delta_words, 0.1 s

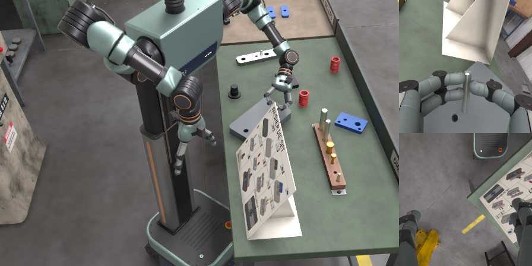R -87 998 928, 0 100 0, 64 0 77, 126, tips 0 -75 146, 12 74 147, -12 74 147. L 229 1331 1482, -32 47 -82, -91 -40 12, 5, tips 0 13 129, 12 -9 131, -12 -9 131. Base. Camera 2358, -5 70 71, 100 7 0

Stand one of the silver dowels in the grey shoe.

R right 0i500500500m500500500 L left 5 up 3 away 14 tipnear 16 cw 4 tipright 6 close 5t500497497i500504498m500503498 B500500500
